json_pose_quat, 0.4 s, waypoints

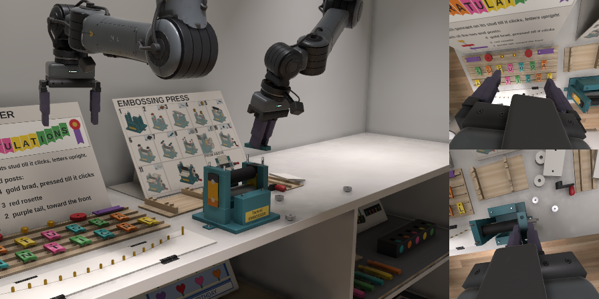R 186 -136 184, 34 0 -94, -1 -100 0, 17. L 400 246 253, 10 0 -99, -29 -96 -3, 94. Base. Camera -635 790 413, 70 -69 -20, -70 -71 1
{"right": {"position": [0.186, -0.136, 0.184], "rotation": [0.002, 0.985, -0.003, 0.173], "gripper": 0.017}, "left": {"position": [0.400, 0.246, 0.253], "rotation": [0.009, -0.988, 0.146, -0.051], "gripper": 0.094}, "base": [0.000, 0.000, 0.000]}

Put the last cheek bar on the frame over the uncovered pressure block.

{"right": {"position": [0.189, -0.130, 0.171], "rotation": [0.001, 0.985, -0.001, 0.174], "gripper": 0.000}}
